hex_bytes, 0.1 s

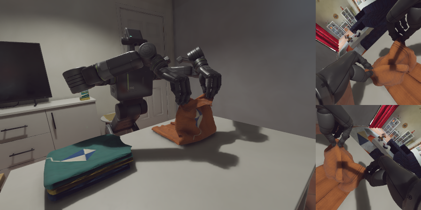R 84 111 528, 12 99 -4, 80 -12 -59, 0, tips 18 46 122, 22 61 127, 3 57 125, -13 50 122, -28 51 109. L 214 111 618, -1 99 -13, -34 12 93, 0, tips 16 -39 124, 22 -52 126, 9 -53 127, -13 -47 122, -28 -49 109. Base. Camera 293, -1 22 97, 100 7 0

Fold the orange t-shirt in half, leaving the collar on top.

82978481B7D87F77F5FFF80080080080080080080080080080080080080080080081F87F81C8217F780BFFF800800800800800800800800800800800800800800800800800800
